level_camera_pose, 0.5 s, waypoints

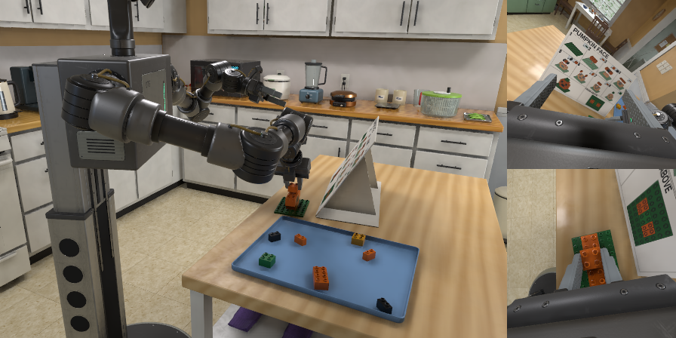R 142 454 1194, 16 83 53, 96 0 -29, 31. L 107 218 1471, 90 28 -34, -21 -40 -89, 110. Camera 537, 1 32 95, 100 -2 0
R536614548516583553596500471031 L527555618590528466479460411110

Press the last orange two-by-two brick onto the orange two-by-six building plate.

R536615548517583553595500470000 L527554618590528465478460411110
